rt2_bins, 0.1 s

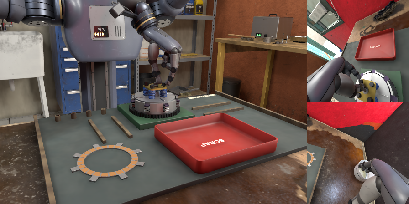R 461 -346 297, 0 0 -100, 92 -39 0, 96, tips 15 -12 123, 21 106 124, 4 106 125, -13 107 122, -28 104 102. L 462 59 112, 0 0 -100, -75 -67 0, 4, tips 15 -33 125, 16 -58 125, 6 -45 63, -10 -43 56, -22 -42 51. Camera 1061 -232 268, -87 38 -31, 40 92 2

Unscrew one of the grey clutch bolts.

0 128 128 128 128 128 128 0 128 128 128 128 128 128 128 128 128 128 128 128 128 128 128 128 128 129 128 128 86 240 128 128 128 128 128 128 128 128 128 128 128 128 128 128 128
